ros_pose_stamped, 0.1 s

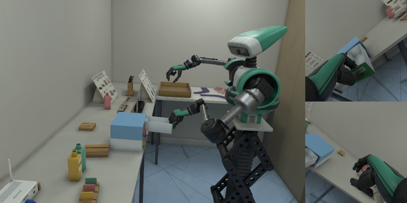R 435 -336 365, 34 3 -94, 94 9 34, 26, tips 15 27 124, 23 67 125, 7 67 125, -10 40 66, -22 39 59. L 406 -62 134, 34 -1 -94, -94 4 -34, 0, tips 15 -38 124, 24 -51 125, 6 -52 125, -11 -43 56, -22 -42 51. Base. Camera 429 1399 719, 8 -95 -29, -100 -9 4
right_pose: {position: {x: 0.4351, y: -0.3361, z: 0.3650}, orientation: {x: 0.663, y: 0.728, z: 0.127, w: 0.119}}
right_gripper: {position: 0.0259}
right_thumb: {thumb_x: 0.0153, thumb_y: 0.0265, thumb_z: 0.1241}
right_index: {index_x: 0.0234, index_y: 0.0673, index_z: 0.1255}
right_middle: {middle_x: 0.0065, middle_y: 0.0675, middle_z: 0.1251}
right_ring: {ring_x: -0.0097, ring_y: 0.0402, ring_z: 0.0661}
right_little: {little_x: -0.0216, little_y: 0.0387, little_z: 0.0590}
left_pose: {position: {x: 0.4063, y: -0.0617, z: 0.1337}, orientation: {x: -0.682, y: 0.711, z: -0.123, w: 0.121}}
left_gripper: {position: 0.0000}
left_thumb: {thumb_x: 0.0153, thumb_y: -0.0381, thumb_z: 0.1235}
left_index: {index_x: 0.0241, index_y: -0.0506, index_z: 0.1254}
left_middle: {middle_x: 0.0062, middle_y: -0.0518, middle_z: 0.1251}
left_ring: {ring_x: -0.0105, ring_y: -0.0426, ring_z: 0.0560}
left_little: {little_x: -0.0221, little_y: -0.0423, little_z: 0.0508}
base: {forward: 0.0000, left: 0.0000, turn_left: 0.000}

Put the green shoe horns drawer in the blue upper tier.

right_pose: {position: {x: 0.4348, y: -0.3357, z: 0.3652}, orientation: {x: 0.663, y: 0.728, z: 0.127, w: 0.119}}
right_thumb: {thumb_x: 0.0155, thumb_y: 0.0265, thumb_z: 0.1241}
right_index: {index_x: 0.0233, index_y: 0.0674, index_z: 0.1255}
right_middle: {middle_x: 0.0065, middle_y: 0.0676, middle_z: 0.1251}
right_ring: {ring_x: -0.0097, ring_y: 0.0402, ring_z: 0.0656}
right_little: {little_x: -0.0214, little_y: 0.0388, little_z: 0.0591}
left_pose: {position: {x: 0.4143, y: -0.0600, z: 0.1344}, orientation: {x: -0.681, y: 0.711, z: -0.125, w: 0.122}}
left_thumb: {thumb_x: 0.0188, thumb_y: -0.0571, thumb_z: 0.1157}
left_index: {index_x: 0.0212, index_y: -0.0411, index_z: 0.1214}
left_middle: {middle_x: 0.0055, middle_y: -0.0428, middle_z: 0.1200}
left_ring: {ring_x: -0.0107, ring_y: -0.0428, ring_z: 0.0558}
left_little: {little_x: -0.0217, little_y: -0.0423, little_z: 0.0507}
